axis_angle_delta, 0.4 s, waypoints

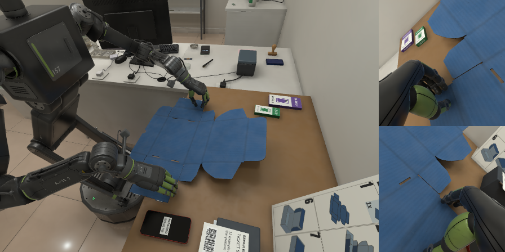R 500 -248 17, -1 6 -100, 99 17 0, 96, tips 17 -10 123, 21 98 126, 5 105 126, -12 107 122, -28 104 102. L 553 185 21, 6 0 -100, -100 2 -6, 15, tips 14 -32 124, 21 -62 125, 4 -62 125, -12 -62 122, -28 -65 110. Base. Camera 708 -509 609, -20 67 -72, 97 24 -6

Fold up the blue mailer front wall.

right position: -0.3 7.8 2.0; rotation: -0.24 -0.05 -0.97 5.8; gripper: 9.6; thumb: -0.2 -0.2 0.0; index: 0.0 0.8 -0.2; middle: -0.1 0.2 0.0; ring: 0.0 0.0 0.0; little: 0.0 0.0 0.0
left position: 1.7 0.3 3.3; rotation: 0.01 0.09 -1.00 4.4; gripper: 4.1; thumb: 0.0 1.4 0.0; index: 0.0 -1.3 0.0; middle: 0.0 -1.2 0.0; ring: 0.0 -1.3 0.0; little: 0.0 -1.3 0.0
base: 0.0 0.0 0.0
